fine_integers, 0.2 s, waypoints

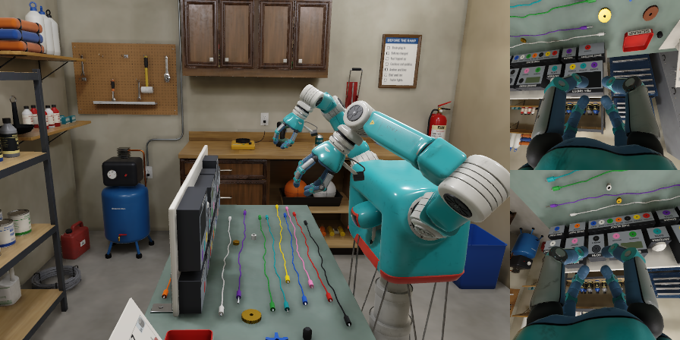R 385 -276 383, 52 -10 -85, 73 57 38, 30, tips 0 -22 123, 22 0 123, 0 22 123, -22 0 123. L 393 266 369, 60 -14 -79, -40 80 -45, 31, tips 0 22 123, 22 0 123, 0 -22 123, -22 0 123. Base. Camera 568 1157 626, -6 -97 -24, -100 6 2
38525,-27579,38347,12391,22849,2213,3041,0,-2213,12320,2167,0,12297,0,2168,12297,-2167,0,12297,39321,26642,36863,-7279,24285,-4349,3059,0,2232,12299,2166,0,12274,0,-2167,12275,-2170,0,12276,0,0,0

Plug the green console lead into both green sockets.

40067,-31926,30492,16478,20992,1513,3007,0,-2283,12301,2183,0,12306,0,2183,12307,-2183,0,12307,40729,26248,30010,-12292,23000,-3416,3044,0,2256,12303,2198,0,12286,0,-2198,12286,-2202,0,12287,-2,0,0
